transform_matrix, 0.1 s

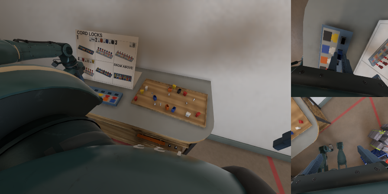R 343 -176 1032, 0 0 -100, 0 -100 0, 110. L 247 681 822, 0 -1 -100, 91 40 0, 14. Base. Head 40 48. Camera 90 50 1281, 52 43 -74, 64 -77 0
right matrix: 1.000 0.000 0.000 0.343 0.000 -1.000 0.000 -0.176 0.000 0.000 -1.000 1.032; gripper: 0.110
left matrix: -0.404 0.915 0.001 0.247 0.915 0.404 -0.007 0.681 -0.006 -0.002 -1.000 0.822; gripper: 0.014
base: 0.000 0.000 0.000
head: 0.690 0.837

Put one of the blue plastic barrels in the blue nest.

left matrix: -0.404 0.915 0.002 0.247 0.915 0.404 -0.006 0.681 -0.006 -0.001 -1.000 0.816; gripper: 0.000
